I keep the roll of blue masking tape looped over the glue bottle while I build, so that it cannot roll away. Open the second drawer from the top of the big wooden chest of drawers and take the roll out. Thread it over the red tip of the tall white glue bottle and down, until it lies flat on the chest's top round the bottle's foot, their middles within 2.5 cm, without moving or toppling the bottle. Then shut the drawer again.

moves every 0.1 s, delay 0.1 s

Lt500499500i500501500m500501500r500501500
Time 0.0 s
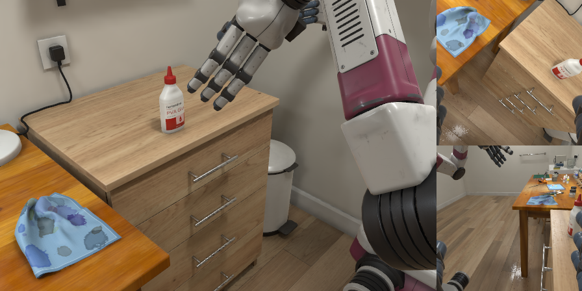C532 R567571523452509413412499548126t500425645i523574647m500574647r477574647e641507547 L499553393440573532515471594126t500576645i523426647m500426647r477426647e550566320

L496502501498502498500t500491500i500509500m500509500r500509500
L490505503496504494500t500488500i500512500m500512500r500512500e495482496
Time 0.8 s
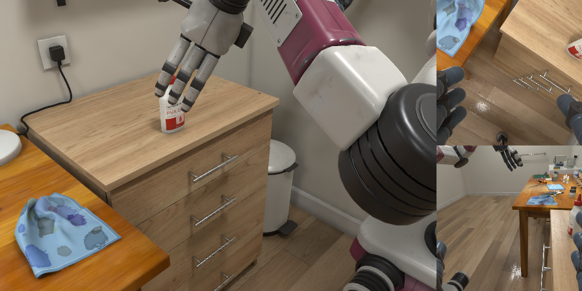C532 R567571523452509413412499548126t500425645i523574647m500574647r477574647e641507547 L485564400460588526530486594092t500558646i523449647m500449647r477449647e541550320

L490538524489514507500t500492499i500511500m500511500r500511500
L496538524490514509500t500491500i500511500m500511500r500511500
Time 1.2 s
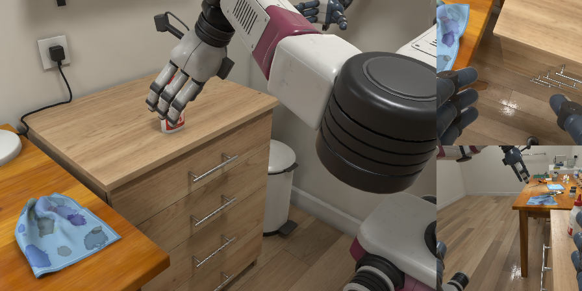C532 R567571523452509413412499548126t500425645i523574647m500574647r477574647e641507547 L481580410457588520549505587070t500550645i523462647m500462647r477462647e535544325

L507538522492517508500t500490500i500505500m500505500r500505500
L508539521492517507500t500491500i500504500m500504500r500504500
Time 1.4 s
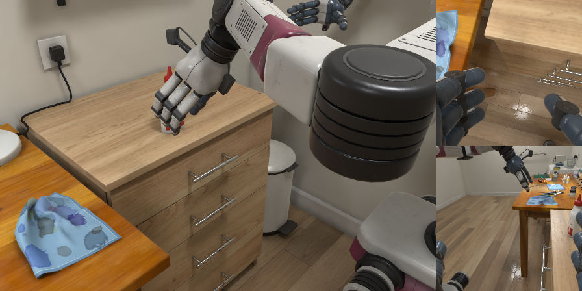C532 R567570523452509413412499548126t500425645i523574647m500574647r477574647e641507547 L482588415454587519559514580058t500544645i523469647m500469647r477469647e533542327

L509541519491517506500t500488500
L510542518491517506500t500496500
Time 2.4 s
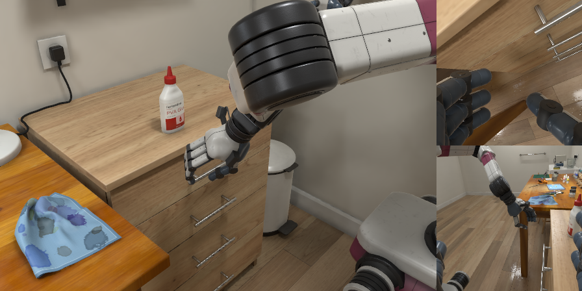C532 R567570523452509413412499548126t500425645i523574647m500574647r477574647e641507547 L491633429451584523587544523037t500528644i523473646m500473646r477473646e516538349

L515539510495518505500
L516539511496518505500
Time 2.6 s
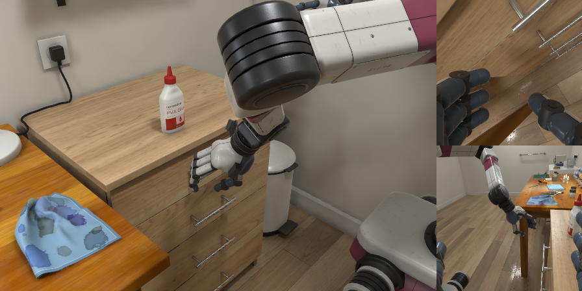C532 R567571523452509413412499548126t500425645i523574647m500574647r477574647e641507547 L494641432451583526587548510039t500529645i523472646m500472646r477472646e513540356

L517540511496519506500
L516540512496518506500
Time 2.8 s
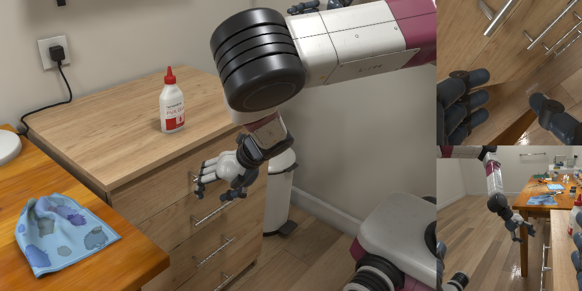C532 R567570523452509413412499548126t500425645i523574647m500574647r477574647e641507547 L497650434451582530585552496040t500529645i523472647m500472647r477472647e511543362

L515540513496517507500
L513540515497517509500
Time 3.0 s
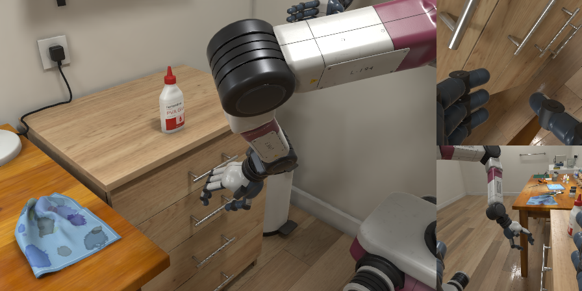C532 R567571523452509413412499548126t500425645i523574647m500574647r477574647e641507547 L501658437452581534582556484040t500529645i523472647m500472647r477472647e509548369

L510540517497517510500e503534532
L507539520496516510500e506534533
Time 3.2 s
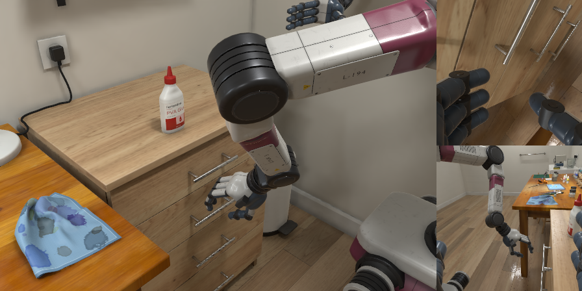C532 R567571523452509413412499548126t500425645i523574647m500574647r477574647e641507547 L503667441451578538575560472040t500529645i523472647m500472647r477472647e509554377

L503534524497515510500
L500529526497514509500
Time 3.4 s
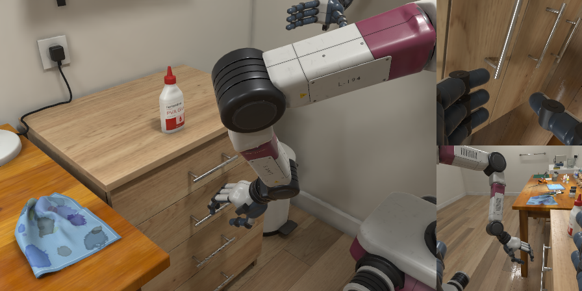C532 R567570523452509413412499548126t500425645i523574647m500574647r477574647e641507547 L504675445450576541566565462040t500529645i523472647m500472647r477472647e510562384

L497522524497512506500
L495514522498510504500
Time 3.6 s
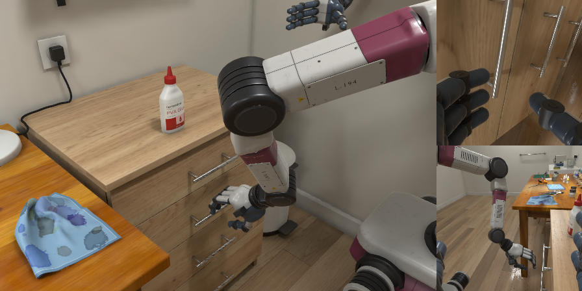C532 R567571523452509413412499548126t500425645i523574647m500574647r477574647e641507547 L504681451449574545558568455040t500529645i523472647m500472647r477472647e512567391

L496507516499506502500
hold
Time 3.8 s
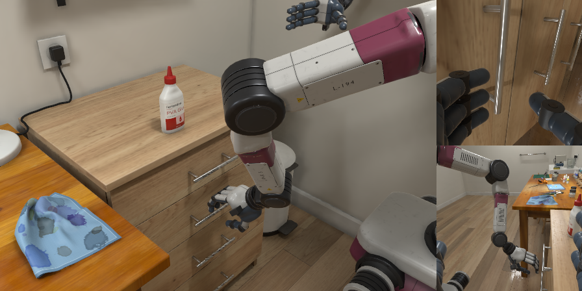C532 R567570523452509413412499548126t500425645i523574647m500574647r477574647e641507547 L503683455450573547553569450040t500529645i523472647m500472647r477472647e513570396

hold
hold
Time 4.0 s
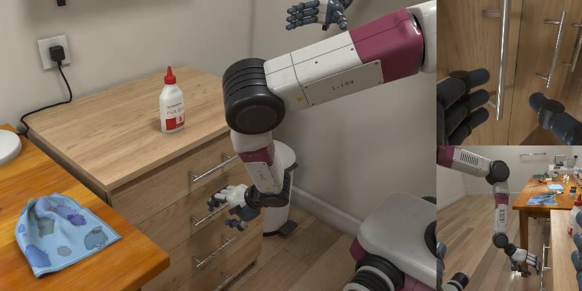C532 R567571523452509413412499548126t500425645i523574647m500574647r477574647e641507547 L503683456451573547553568450040t500529645i523472647m500472647r477472647e513570397

L498501501t500499500i500501500m500501500r500501500
L492508506t500495500i500505500m500505500r500505500
L487515512
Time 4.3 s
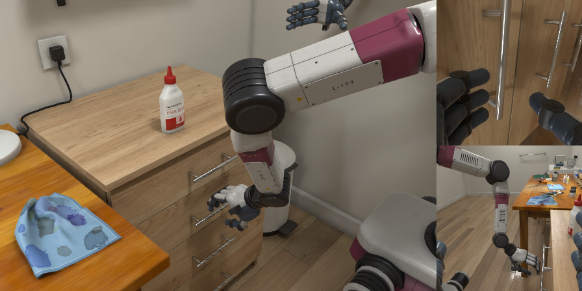C532 R567571523452509413412499548126t500425645i523574647m500574647r477574647e641507547 L503684456451573547553568450040t500529645i523472647m500472647r477472647e513570397

L484517515t500495500i500505500m500505500r500505500
L484516514t500495500i500505500m500505500r500505500
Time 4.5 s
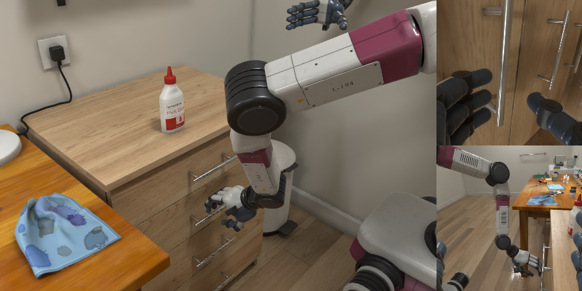C532 R567571523452509413412499548126t500425645i523574647m500574647r477574647e641507547 L500687459451573547553568450033t500526645i523475646m500475646r477475647e515572400

L487513510t500495500i500505500m500505500r500505500
L491509508t500495500i500505500m500505500r500505500
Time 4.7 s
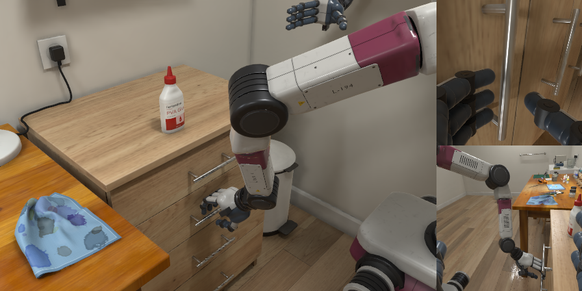C532 R567571523452509413412499548126t500425645i523574647m500574647r477574647e641507547 L496690462451573547553568450028t500524645i523478646m500478646r477478646e516575403

L496505504t500495500i500505500m500505500r500505500
L500503500t500496500i500505500m500505500r500505500
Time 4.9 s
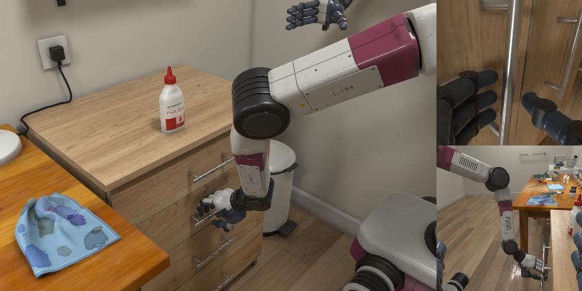C532 R567571523452509413412499548126t500425645i523574647m500574647r477574647e641507547 L494692464451573548553568450023t500521645i523481646m500481646r477481647e518577404

L501502498t500496500i500505500m500505500r500505500
L501502499t500496500i500505500m500505500r500505500
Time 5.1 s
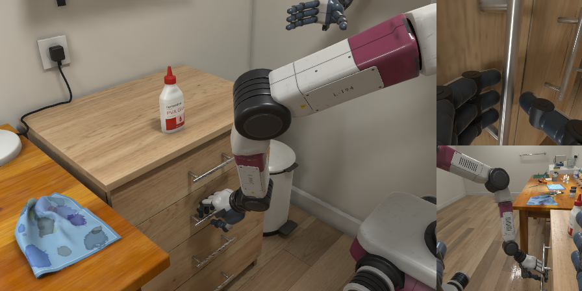C532 R567571523452509413412499548126t500425645i523574647m500574647r477574647e641507547 L494693464451573547553568450017t500519645i523484647m500484647r477484647e518577405

L501502499t500496500i500505500m500505500r500505500
L502501498t500496500i500505500m500505500r500505500
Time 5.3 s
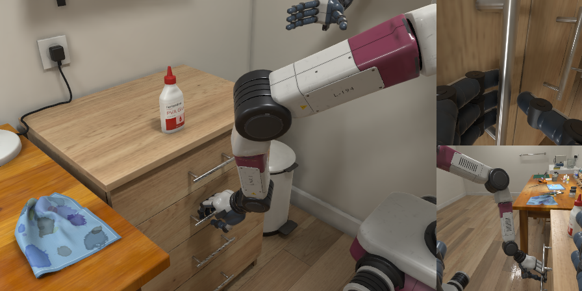C532 R567571523452509413412499548126t500425645i523574647m500574647r477574647e641507547 L494693463451573547553568450012t500517645i523487647m500487647r477487647e518578405

L505501495t500496500i500505500m500502500r500501500
L508501492t500496500i500500499m500500499
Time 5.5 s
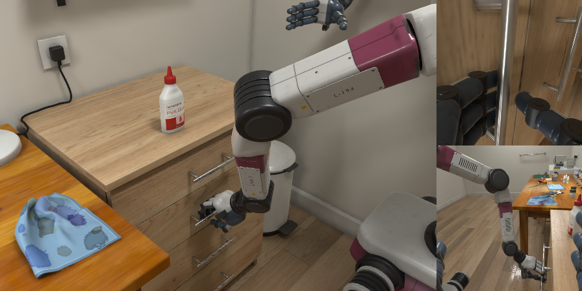C532 R567571523452509413412499548126t500425645i523574647m500574647r477574647e641507547 L495694463451573548553569450009t500514645i523488647m500488647r477488647e518578404

L513501487t500496500m500501499r500501499e499501490
L518501482t500496500i500502498e498501486
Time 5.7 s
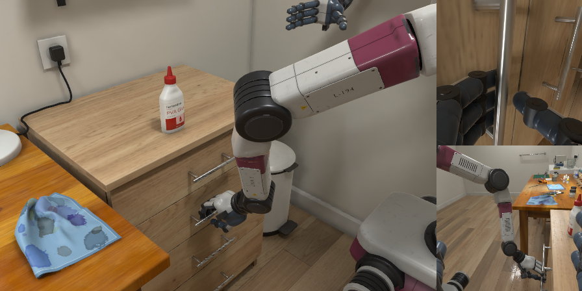C532 R567571523452509413412499548126t500425645i523574647m500574647r477574647e641507547 L495694463450573548553569450009t500512645i523486648m500486648r477485648e518578404

L524500477t500496500e498501484
L527500473m500505498
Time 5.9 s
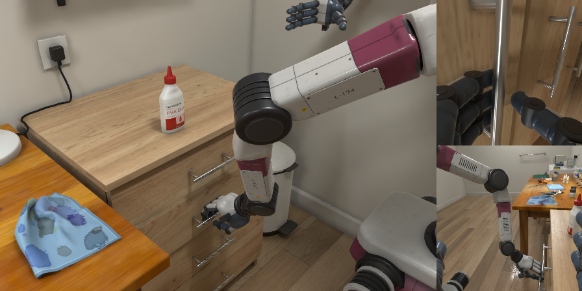C532 R567571523452509413412499548126t500425645i523574647m500574647r477574647e641507547 L498694460451573547553569450009t500510645i523483648m500483648r477483649e518578402

L531500470t500495498i500508497m500508497r500509497
L533500468500501500500t500487493i500513495m500513495r500514495
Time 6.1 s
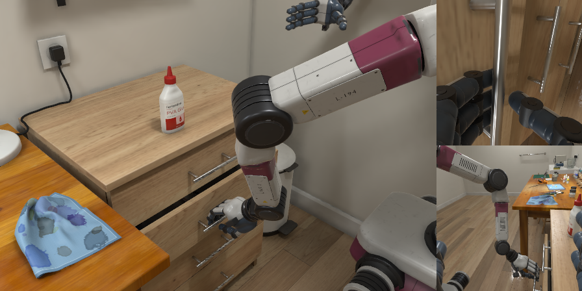C532 R567571523452509413412499548126t500425645i523574647m500574647r477574647e641507547 L503694455451573547553568450007t500508645i523483648m500483648r477483649e518578399

L535500466t500480487i500518493m500518492r500519492
L537500465t500481487i500517492m500517492r500518492
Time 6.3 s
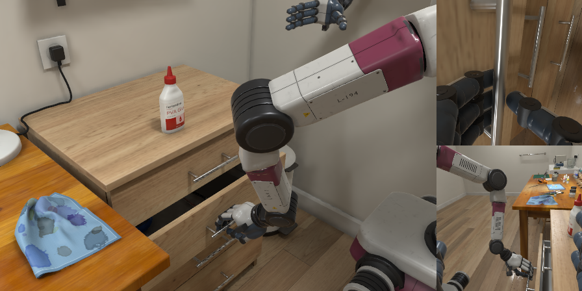C532 R567571523452509413412499548126t500425645i523574647m500574647r477574647e641507547 L508694450451573547553569450001t500504643i523485648m500485648r477485648e518579396

L537500465t500482489i500516494m500516494e503508479
L536499465i500513495m500514495r500513495e504508479
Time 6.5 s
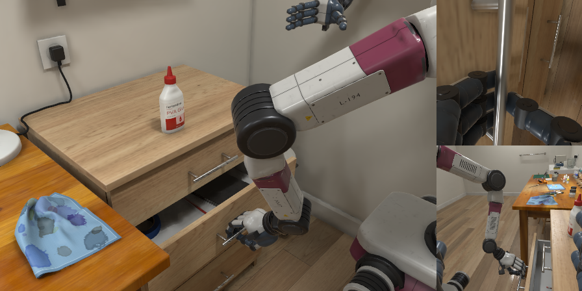C532 R567571523452509413412499548126t500425645i523574647m500574647r477574647e641507547 L515694443451573547552568449000t500502641i523489646m500489646r477489646e518580393

L535497466t500484490e505508481
L535497466500500500500e506508483
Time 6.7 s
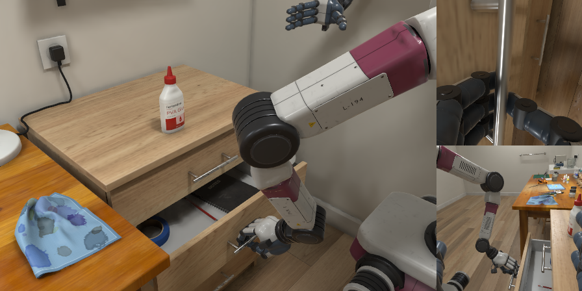C532 R567571523452509413412499548126t500425645i523574647m500574647r477574647e641507547 L522694437451573547553568449000t500501641i523491646m500491646r477491645e519582389

L536498466t500483489m500514494e507510484
L536498465e508511485
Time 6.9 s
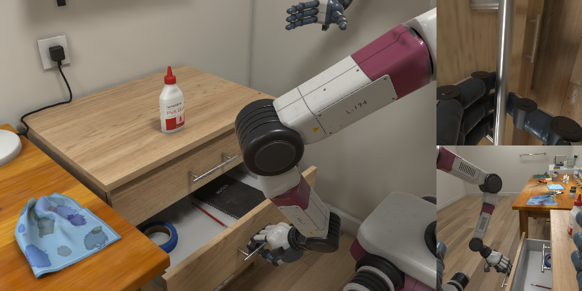C532 R567571523452509413412499548126t500425645i523574647m500574647r477574647e642507547 L527694432451573547553568449000t500501641i523491646m500490646r477491646e520583386

L534498468i500512495r500513495e509511486
L531497471
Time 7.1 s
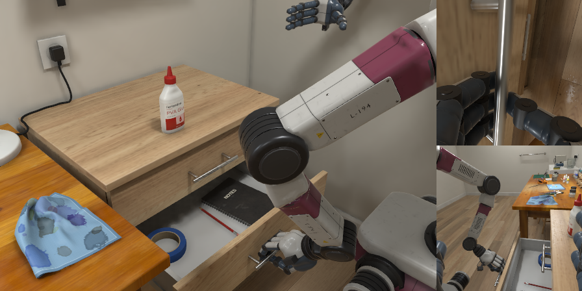C532 R567571523452509413412499548126t500425645i523574647m500574647r477574647e641507547 L535694424451573547553568449000t500501641i523491646m500490647r477491646e521586383

L526497475
L523498478r500513494
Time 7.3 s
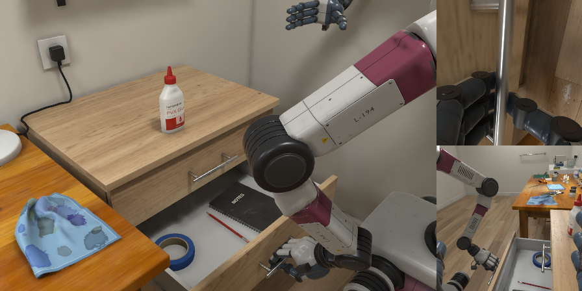C532 R567571523452509413412499548126t500425645i523574647m500574647r477574647e641507547 L541694419451573547553568449000t500501641i523491646m500490647r477492646e523588381

L519498483
L515497486
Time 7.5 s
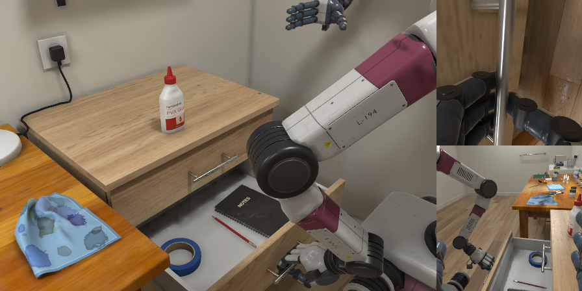C532 R567571523452509413412499548126t500425645i523574647m500574647r477574647e641507547 L545694415451573547553568449000t500501641i523492646m500490647r477492646e525589379

L510498491
hold
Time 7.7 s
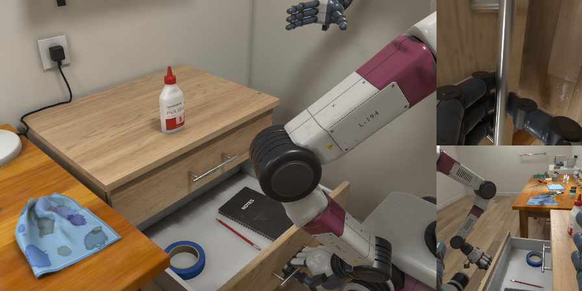C532 R567571523452509413412499548126t500425645i523574647m500574647r477574647e641507547 L547694413451573547553568449000t500501641i523492646m500490647r477492646e526590378

hold
hold
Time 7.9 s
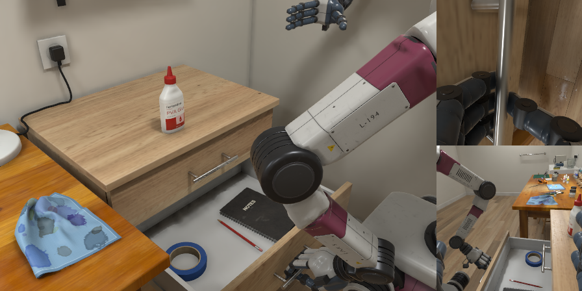C532 R567571523452509413412499548126t500425645i523574647m500574647r477574647e641507547 L548694412451573547553568449000t500501641i523492646m500490647r477492646e526591378

L503497498t500491495i500506497m500508497r500506497
L502496499t500501500i500501500m500501500r500501500
L500495500t500501500i500499500m500499500r500499500
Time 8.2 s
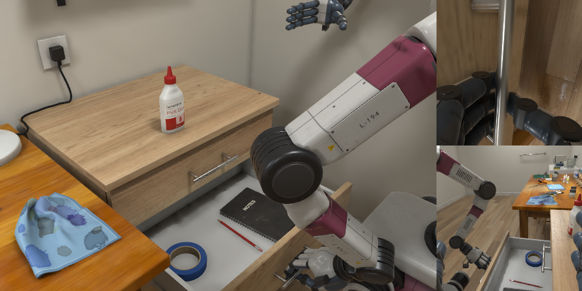C532 R567571523452509413412499548126t500425645i523574647m500574647r477574647e641507547 L548694412451573547553568449000t500502641i523491646m500490647r477492646e526591378

L500494501t500502500i500497500m500497500r500497500
L503491498t500502499i500496499m500496499r500496499
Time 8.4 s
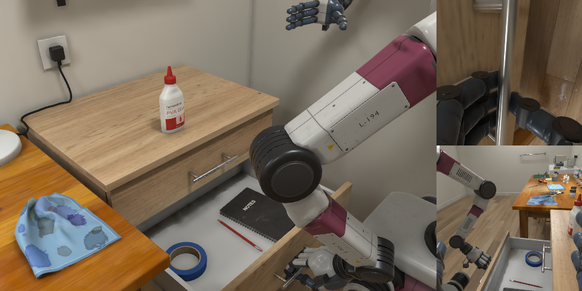C532 R567571523452509413412499548126t500425645i523574647m500574647r477574647e641507547 L548694412451573547553568449000t500505643i523490646m500489647r477491647e525590378

L506486494t500508500i500491500m500492500r500492500
L509477490502498500500t500518500i500485500m500485500r500486500
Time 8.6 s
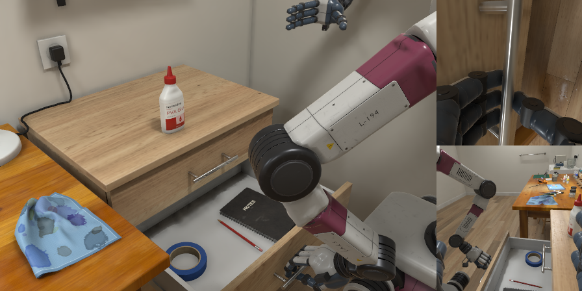C532 R567571523452509413412499548126t500425645i523574647m500574647r477574647e641507547 L548692411451573547553568449007t500511644i523487646m500486647r477487647e525589378

L510470488504495500500t500527499i500476499m500480500r500478499e497490480
L506466488507491499500t500532500i500476500m500478500r500477500
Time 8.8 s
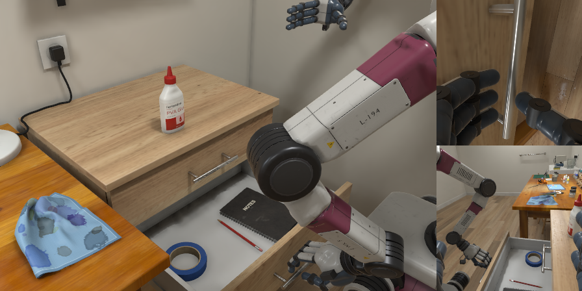C532 R567570523452509413412499548126t500425645i523574647m500574647r477574647e641507547 L550686409450573548554569451023t500519644i523479646m500478647r477480647e524588376

L502463489510488498500t500530500i500473500m500474500r500474500
L497463492512486497500t500525500i500475500m500472499r500473500
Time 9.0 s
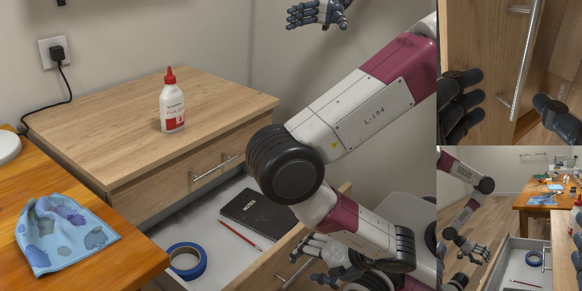C532 R567571523452509413412499548126t500425645i523574647m500574647r477574647e641507547 L551679407448571548558570459055t500537644i523463646m500464647r477464647e523585371

L492467496512484497500t500528500i500472500m500470499r500475500
L488471501511484498500t500524501i500480501m500479500r500475500
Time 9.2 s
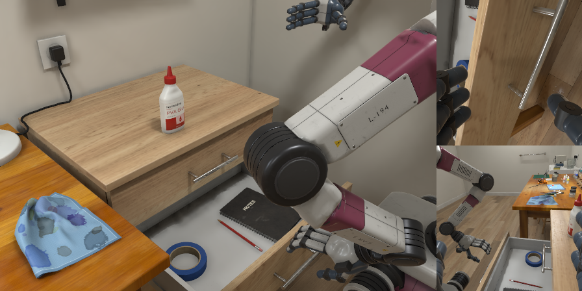C532 R567571523452509413412499548126t500425645i523574647m500574647r477574647e641507547 L551673405446569548562572468080t500549645i523451647m500451647r477452647e523582366

L486474504511484498500
L483476506512484498500i500492499m500492499r500490499
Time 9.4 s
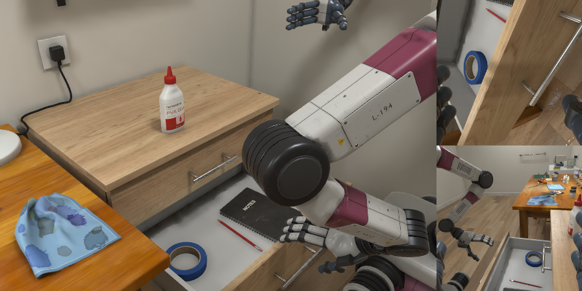C532 R567571523452509413412499548126t500425645i523574647m500574647r477574647e641507547 L548665405440566546567572485118t500568646i523432647m500432647r477432647e522579363

L481479507512484498500t500505499i500495499
L479482509511484498500t500504499
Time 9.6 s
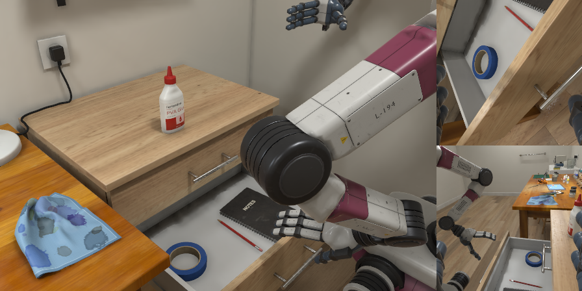C532 R567571523452509413412499548126t500425645i523574647m500574647r477574647e641507547 L544660407436563544570572499126t500572646i523428647m500428647r477427647e522576360

L477485510511484498500m500499500
L476488511512484498500
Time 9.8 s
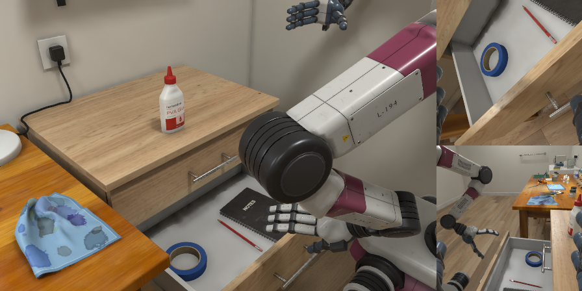C532 R567571523452509413412499548126t500425645i523574647m500574647r477574647e641507547 L541657408433561542570571509126t500573645i523426647m500426646r477426647e521574358

L475491511511485498500e499495496
L473496512511485499500e499498498
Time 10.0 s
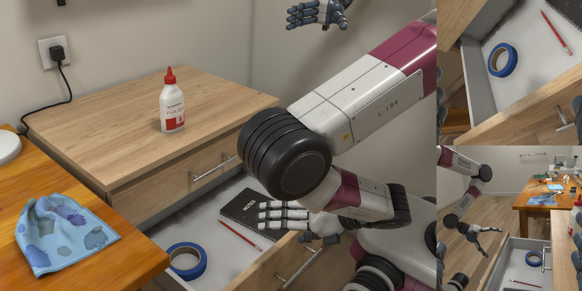C532 R567571523452509413412499548126t500425645i523574647m500574647r477574647e641507547 L534654411428558538569567527126t500575645i523426646m500426646r477426646e520573358

L472500512511484499500
L472505511511484499500
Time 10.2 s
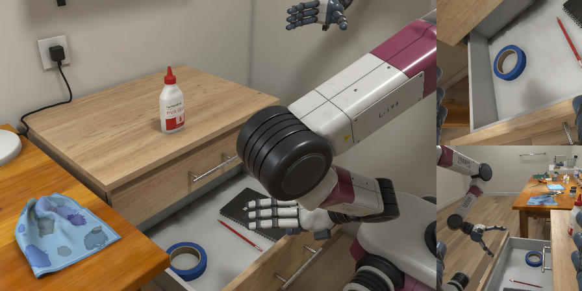C532 R567571523452509413412499548126t500425645i523574647m500574647r477574647e641507547 L528654413425556535566564540126t500576645i523426646m500426646r477426646e520572357

L472509512511484498500
L471514512511484498500
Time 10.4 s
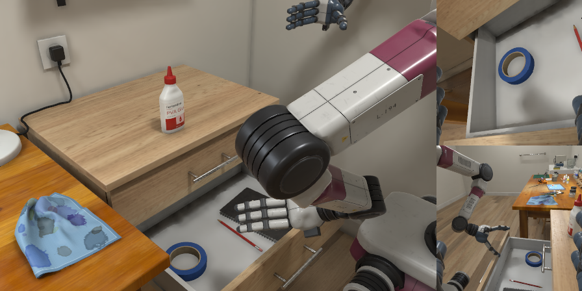C532 R567570523452509413412499548126t500425645i523574647m500574647r477574647e641507547 L524654415422555531562561549126t500576645i523426646m500426646r477426646e520572359

L471518512511484498500
L471521511510484499500
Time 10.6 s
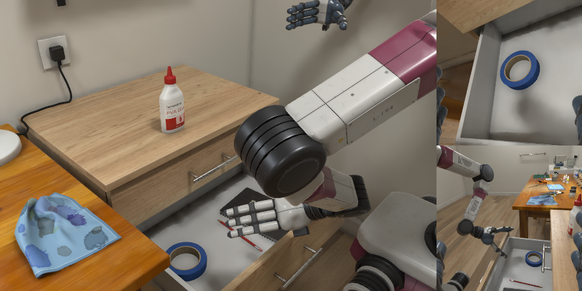C532 R567571523452509413412499548126t500425645i523574647m500574647r477574647e641507547 L516658418419553525555554564126t500576645i523426646m500426646r477426646e520574361

L471523510510484499500
L472523510510484498500
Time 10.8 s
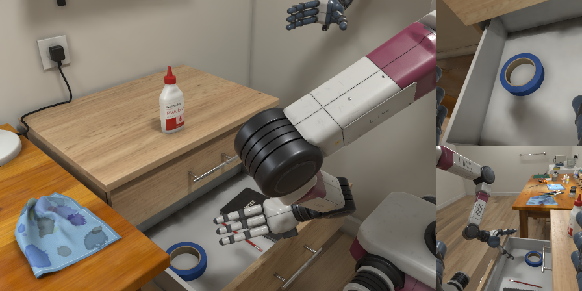C532 R567571523452509413412499548126t500425645i523574647m500574647r477574647e641507547 L509663420417552519547548574126t500576645i523426646m500426646r477426646e520577365

L473524510510484498500
L474523510510484498500
